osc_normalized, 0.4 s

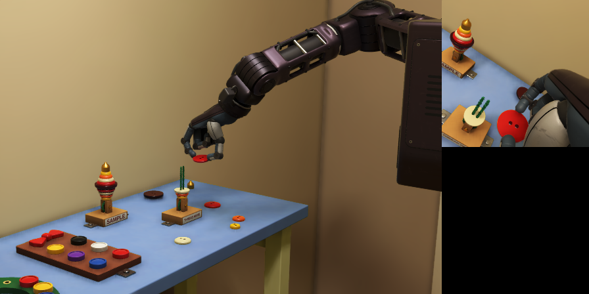R 560 -105 114, 1 18 -98, 100 -7 0, 18, tips 14 18 91, 14 59 92, 5 37 53, -8 34 48, -18 34 44. Camera -171 938 424, 54 -82 -22, -83 -55 2

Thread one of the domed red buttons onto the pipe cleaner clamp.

[0.101, 0.190, -0.012, -0.001, 0.000, 0.066, 0.93, 0.000, 0.000, 0.000, 0.000, 0.000, 0.000, 0.000, 0.000, 0.000, 0.000, 0.000, 0.000, 0.000, 0.000, 0.000]
